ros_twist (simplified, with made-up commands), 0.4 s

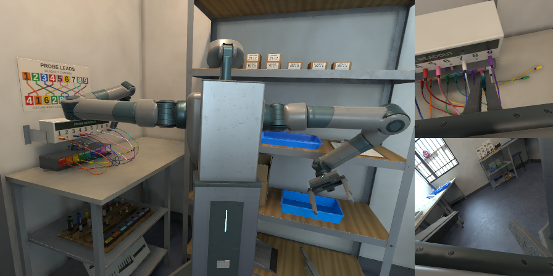R -118 -427 820, -89 31 -33, 45 66 -60, 128. L 503 616 1005, 21 42 -88, 90 -44 0, 10. Base. Camera -889 128 1235, 98 -7 -20, -6 -100 4

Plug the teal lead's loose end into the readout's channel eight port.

right_twist: {linear: {x: 0.001, y: 0.001, z: 0.001}, angular: {x: 0.00, y: 0.00, z: 0.00}}
right_gripper: {position: 0.128}
left_twist: {linear: {x: 0.017, y: 0.067, z: -0.041}, angular: {x: 0.01, y: 0.00, z: 0.06}}
left_gripper: {position: 0.000}
cmd_vel: {linear: {x: 0.000, y: 0.000}, angular: {z: 0.000}}
